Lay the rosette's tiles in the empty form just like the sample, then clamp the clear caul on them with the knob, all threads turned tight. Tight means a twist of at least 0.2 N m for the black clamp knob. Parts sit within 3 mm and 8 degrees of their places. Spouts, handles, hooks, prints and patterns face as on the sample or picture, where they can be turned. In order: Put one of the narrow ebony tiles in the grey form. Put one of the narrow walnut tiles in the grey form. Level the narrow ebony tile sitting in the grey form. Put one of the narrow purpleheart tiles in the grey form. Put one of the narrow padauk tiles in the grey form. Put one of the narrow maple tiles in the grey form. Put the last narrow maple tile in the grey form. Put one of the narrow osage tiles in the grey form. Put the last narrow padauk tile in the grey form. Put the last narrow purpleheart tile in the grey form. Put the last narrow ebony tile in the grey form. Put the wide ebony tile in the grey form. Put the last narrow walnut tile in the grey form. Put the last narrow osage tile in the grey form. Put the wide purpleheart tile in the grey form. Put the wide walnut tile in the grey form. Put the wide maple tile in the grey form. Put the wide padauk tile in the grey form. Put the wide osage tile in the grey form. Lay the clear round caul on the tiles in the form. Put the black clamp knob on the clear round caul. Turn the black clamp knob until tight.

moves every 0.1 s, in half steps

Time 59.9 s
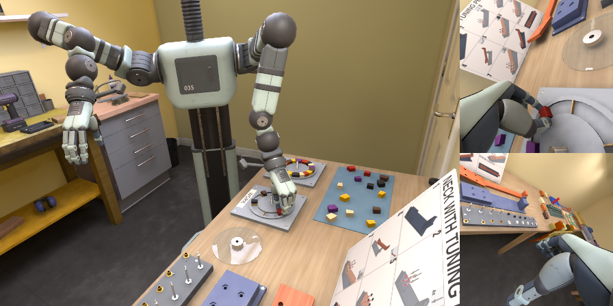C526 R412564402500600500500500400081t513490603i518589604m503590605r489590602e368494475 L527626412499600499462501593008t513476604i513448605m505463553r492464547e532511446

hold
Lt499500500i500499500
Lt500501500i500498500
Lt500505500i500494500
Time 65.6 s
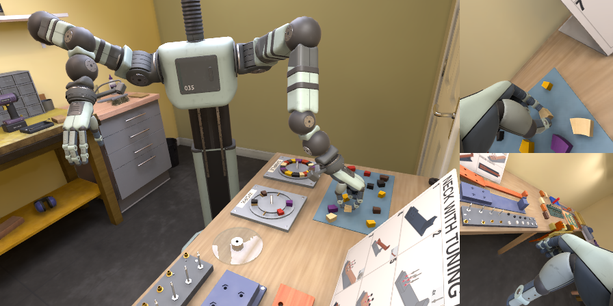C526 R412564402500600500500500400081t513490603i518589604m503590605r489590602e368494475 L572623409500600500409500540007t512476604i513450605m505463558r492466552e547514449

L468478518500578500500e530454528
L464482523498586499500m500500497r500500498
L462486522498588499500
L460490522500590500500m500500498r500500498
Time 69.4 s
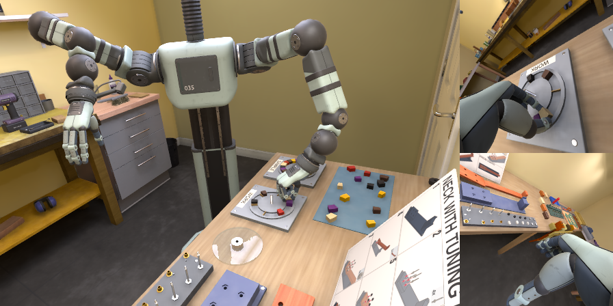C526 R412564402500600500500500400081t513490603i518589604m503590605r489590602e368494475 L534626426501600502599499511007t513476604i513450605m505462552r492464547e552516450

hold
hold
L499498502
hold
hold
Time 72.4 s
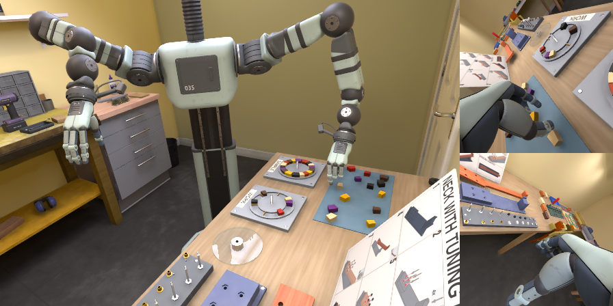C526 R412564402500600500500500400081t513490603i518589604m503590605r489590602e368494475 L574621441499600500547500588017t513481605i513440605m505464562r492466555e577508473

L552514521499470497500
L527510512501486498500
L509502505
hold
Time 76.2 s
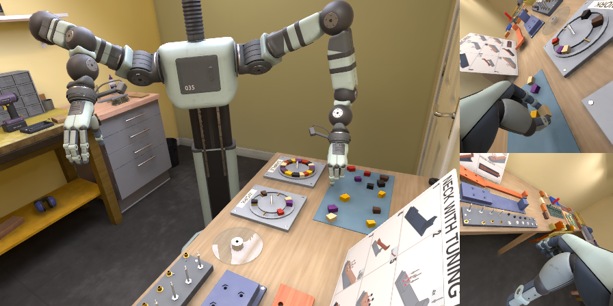C526 R412563402500600499500499400081t513490603i518589604m503590605r489590602e368494475 L568620437500600500529500596005t513472604i513446605m506463556r492466550e576507472

L413484453500478500500
L412488455500478500500
L412492455500480500500m500499498r500499498
L414494456500480500500
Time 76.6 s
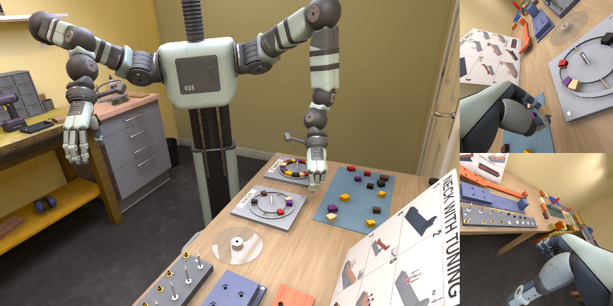C526 R412564402500600500500500400081t513490603i518589604m503590605r489590602e368494475 L550618426500600500514500599005t513472604i513446605m506463553r492465548e564503463

L412496455500478500500
L412498455499478502500
L413502453499480502500r500499499
L418506457500480500500
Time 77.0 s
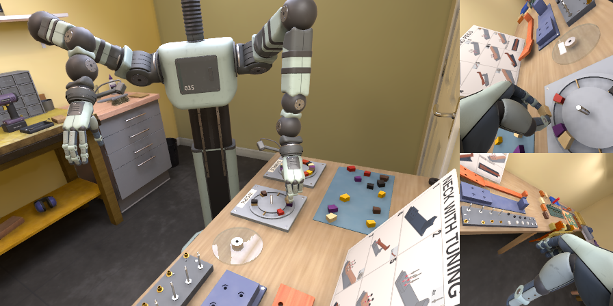C526 R412564402500600500500500400081t513490603i518589604m503590605r489590602e368494475 L532619416500600500499500600005t513472604i513446605m506462552r492465547e546502453

L432508464500484500500
L453508476500490500500
L477506487
L492502497
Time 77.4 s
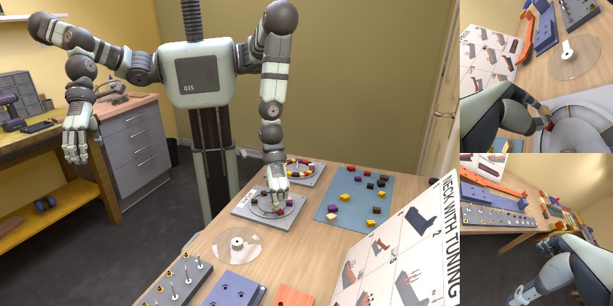C526 R412564402500600500500500400081t513490603i518589604m503590605r489590602e368494475 L522620411500600500493500600005t513472604i513446605m506462552r492464546e533504449

hold
L503500503
hold
hold
hold
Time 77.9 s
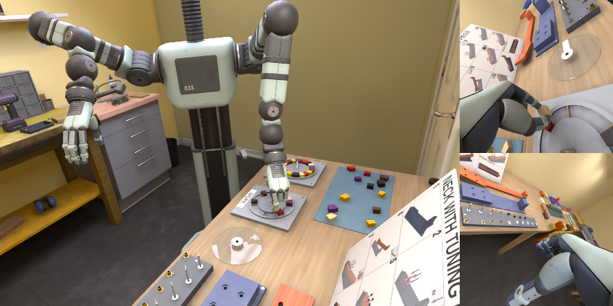C526 R412564402500600500500500400081t513490603i518589604m503590605r489590602e368494475 L523620411500600500493500600005t513472604i513446605m506462552r492464546e533504449

L506500502
hold
hold
hold
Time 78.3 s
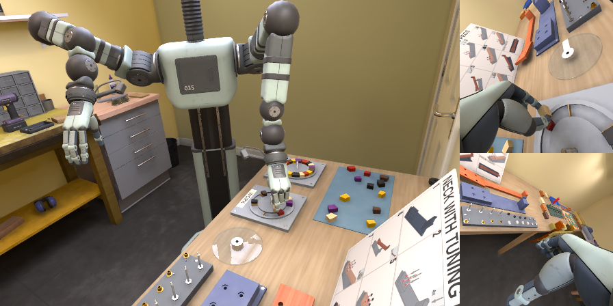C526 R412564402500600500500500400081t513490603i518589604m503590605r489590602e368494475 L523620411500600500493500600005t513472604i513446605m506462552r492464546e534504449

L500508506491500501500
L499518508483498500500
L501522509481498499500e503536486
L501516509483500500500e506532489
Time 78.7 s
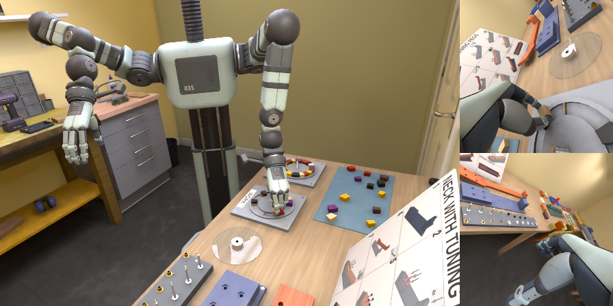C526 R412564402500600500500500400081t513490603i518589604m503590605r489590602e368494475 L523624412500599489492511599005t513472604i513446605m506462552r492464546e534509447

L503508510e507520494
L503504510
L502502505511500500500
L503504499519500501500
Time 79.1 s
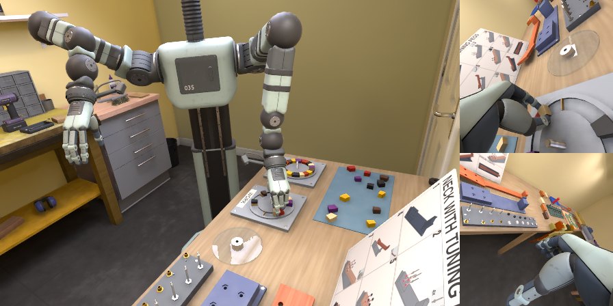C526 R412564402500600500500500400081t513490603i518589604m503590605r489590602e368494475 L523625413500600491492508599005t513472604i513446605m506462552r492464546e535511446

L501504496519500501500t501488496i503515495
L503502499513500500500
L502500501506500500500
hold
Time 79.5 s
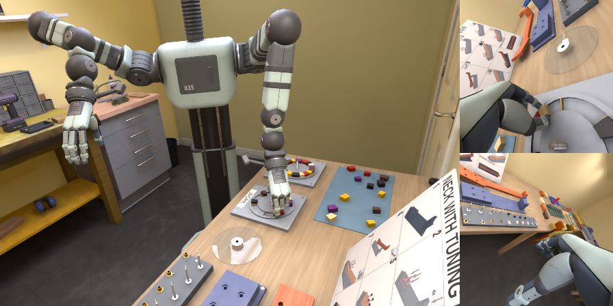C526 R412564402500600500500500400081t513490603i518589604m503590605r489590602e368494475 L524626412500600499492500600005t513472604i514446605m506462552r492464546e535509447

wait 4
L501502503
hold
hold
L501500503
hold
hold
hold
L501498503
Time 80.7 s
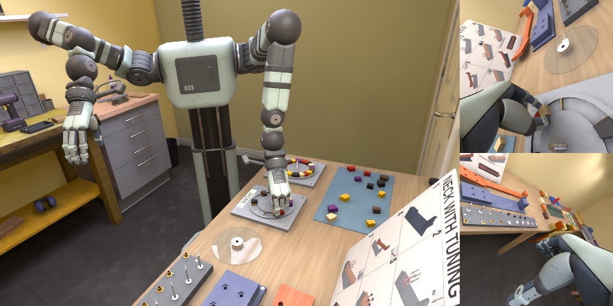C526 R412564402500600500500500400081t513490603i518589604m503590605r489590602e368494475 L524626412500600499492501600005t513472604i514446605m506462552r492464546e535509447

hold
hold
hold
Lt501491498i500510497
Lt500497499i500503499
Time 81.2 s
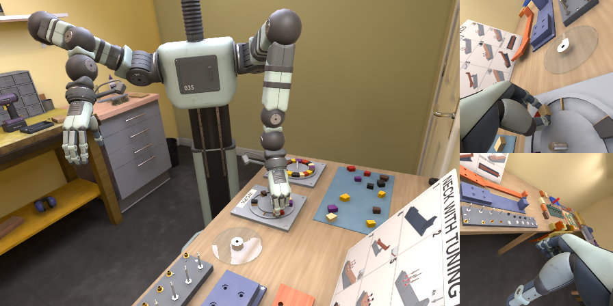C526 R412564402500600500500500400081t513490603i518589604m503590605r489590602e368494475 L524626412500600499492500600005t513472604i514446605m506462552r492464546e535509447

Lt500501500i500499500
Li501499500
Lt500501500
Lt500501500i501499500
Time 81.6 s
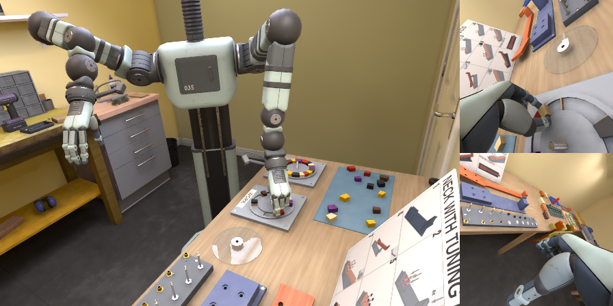C526 R412564402500600499500499400081t513490603i518589604m503590605r489590602e368494475 L524626412500600500492500600008t513474604i514444605m506462552r492464546e535509447

Lt500503500i500497500
Lt500506500i500495500m500501503r500501503
Li499496500m500501506r500501504
Lt500504500i499499500m500502506r500501504
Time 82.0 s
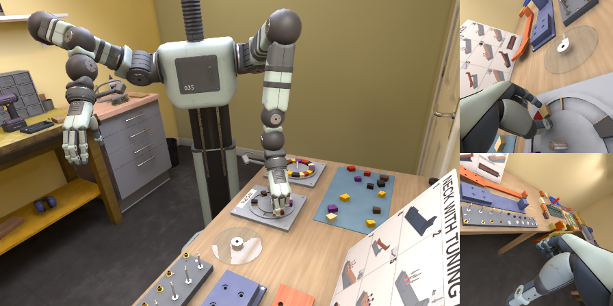C526 R412564402500600500500500400081t513490603i518589604m503590605r489590602e368494475 L524626412500600500492500600014t513479604i514440605m506463555r492465549e535509447

Lm500500506r500501505
Lm500500504r500501505
L501494503m500499503
L506482502500496500500
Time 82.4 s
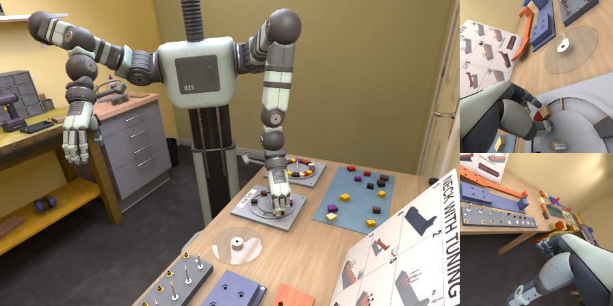C526 R412564402500600500500500400081t513490603i518589604m503590605r489590602e368494475 L524625412500600499492500600015t513480604i513441605m506464561r492466554e535509447

L520472499500486500500r500500501
L553472490500460500500m500500501
L583478482500434500500
L599484475500422500500
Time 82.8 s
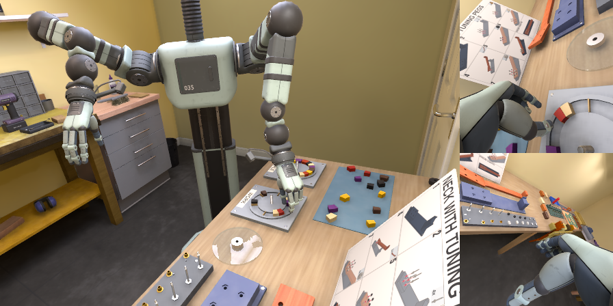C526 R412564402500600499500499400081t513490603i518589604m503590605r489590602e368494475 L534620410500600500466500594016t513480604i513441605m506464562r492466555e536505449

L604488472500420500500
L607494475500422500500
L607498475500424500500
L605500475500424500500
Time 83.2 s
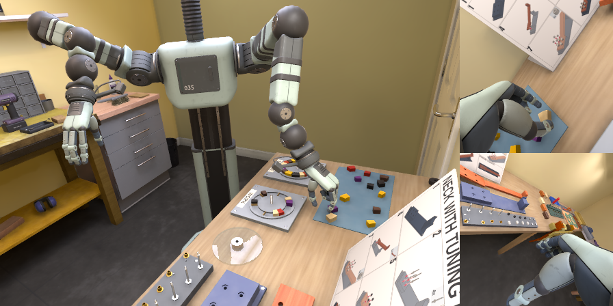C526 R412564402500600500500500400081t513490603i518589604m503590605r489590602e368494475 L556619404500600500420500560016t513480604i513441605m506464562r492466555e540508448

L604502477500426500500
L602508478502430501500
L593512479502438501500
L570512483501458498500
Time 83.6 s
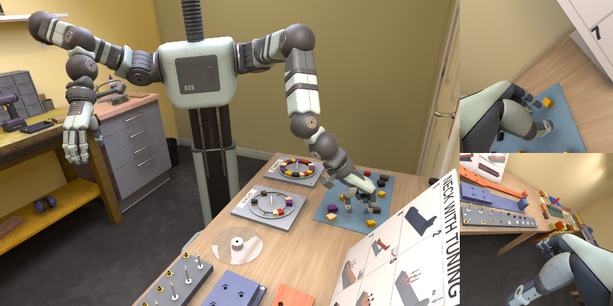C526 R412564402500600499500499400081t513490603i518589604m503590605r489590602e368494475 L577620399499600500401499513016t513480604i513441605m506464562r492466555e543520446

L544510491499478497500
L520504497
hold
hold
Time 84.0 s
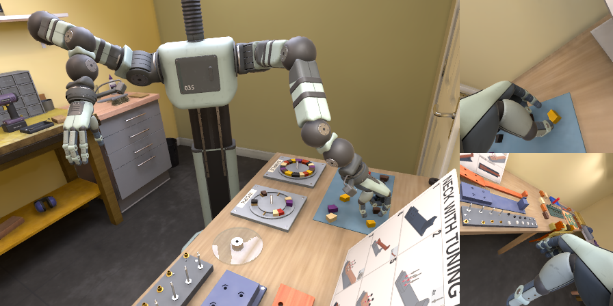C526 R412564402500600499500499400081t513490603i518589604m503590605r489590602e368494475 L584622398500600500400500503016t513480604i513441605m506464562r492466555e544525445

hold
hold
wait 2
L497498501
hold
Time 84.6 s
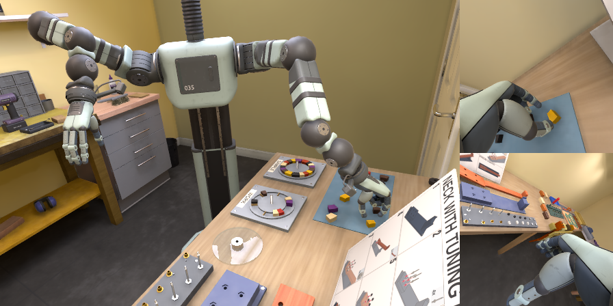C526 R412564402500600500500500400081t513490603i518589604m503590605r489590602e368494475 L583622397500600500400500503016t513480604i513441605m506464562r492466555e544525445

hold
L501500503
L501506503
L499514502
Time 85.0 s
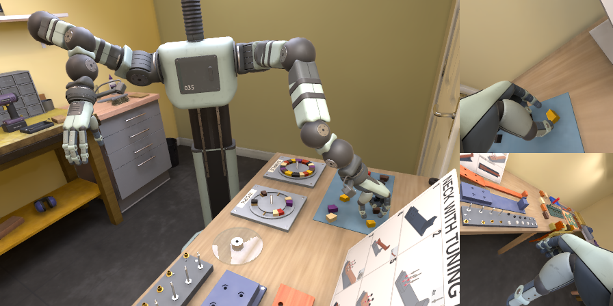C526 R412564402500600500500500400081t513490603i518589604m503590605r489590602e368494475 L583623397500600500400500503016t513480604i513441605m506464562r492466555e544526445

L499520502
L499522502
L499516502
L499510504
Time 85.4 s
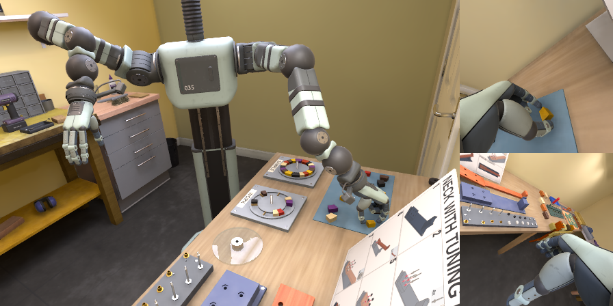C526 R412564402500600500500500400081t513490603i518589604m503590605r489590602e368494475 L583627397500600500400500503016t513480604i513441605m506464562r492466555e543530445

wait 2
L501498503
hold
Lt500499500i500502500
Lt500495500i500505500
hold
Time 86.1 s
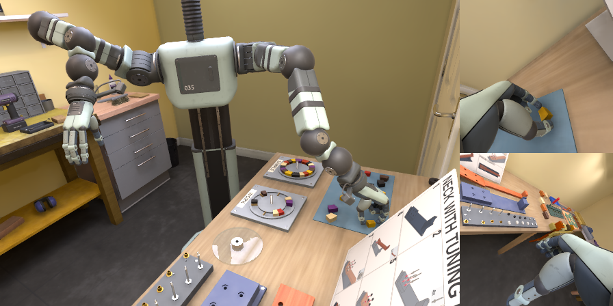C526 R412564402500600500500500400081t513490603i518589604m503590605r489590602e368494475 L583628397500600500400500503014t513479604i513442605m506464562r492466555e543531445

Li500505500
Lt500496500i500505500
Lt500496500i500505500
Lt500499500i500502500
